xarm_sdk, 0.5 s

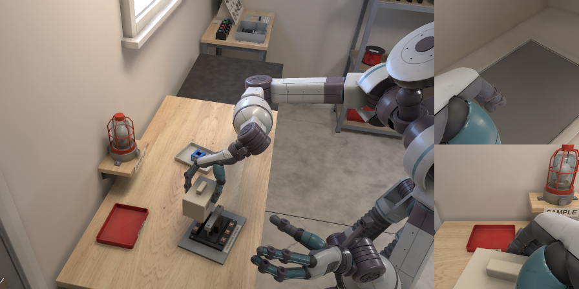R 777 38 1051, 29 45 -85, 84 -55 0, 72, tips 21 11 153, 29 103 155, 5 104 154. L 678 424 1290, 83 -53 18, -48 -84 -27, 119, tips 21 13 152, 30 -130 154, 6 -130 154. Camera 907 928 1952, -15 -78 -61, -99 15 5
right.set_servo_cartesian([776.5, 38.4, 1051.3, -179.7, -32.1, 56.7])
right.set_gripper_position(512)
right.move_thumb(20.9, 11.2, 153.4)
right.move_index(29.5, 102.8, 154.5)
right.move_middle(5.5, 103.7, 154.4)
left.set_servo_cartesian([678.0, 424.0, 1290.2, -57.0, -71.2, -154.1])
left.set_gripper_position(850)
left.move_thumb(21.4, 13.5, 151.9)
left.move_index(29.9, -129.6, 153.6)
left.move_middle(5.8, -130.1, 154.5)

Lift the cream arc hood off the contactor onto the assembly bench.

right.set_servo_cartesian([858.2, -23.9, 989.5, -180.0, -32.2, 56.9])
right.set_gripper_position(406)
right.move_thumb(24.9, 56.4, 144.4)
right.move_index(28.9, 71.8, 148.6)
right.move_middle(5.7, 87.8, 151.4)
left.set_servo_cartesian([678.3, 423.3, 1290.5, -57.1, -71.2, -154.0])
